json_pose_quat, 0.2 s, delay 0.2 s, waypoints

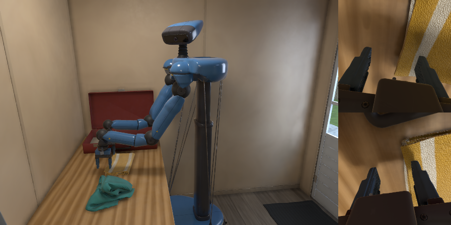R 581 -65 46, 3 0 -100, -100 8 -3, 51. L 590 139 46, 4 0 -100, -100 9 -4, 70. Base. Camera 298 1511 785, -11 -96 -27, -99 12 -2
{"right": {"position": [0.581, -0.065, 0.046], "rotation": [0.013, -0.678, 0.735, -0.010], "gripper": 0.051}, "left": {"position": [0.590, 0.139, 0.046], "rotation": [0.014, -0.675, 0.737, -0.012], "gripper": 0.070}, "base": [0.000, 0.000, 0.000]}

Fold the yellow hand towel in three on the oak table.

{"right": {"position": [0.576, -0.058, 0.049], "rotation": [-0.021, -0.677, 0.735, 0.021], "gripper": 0.045}, "left": {"position": [0.587, 0.140, 0.049], "rotation": [-0.022, -0.677, 0.736, 0.018], "gripper": 0.049}}
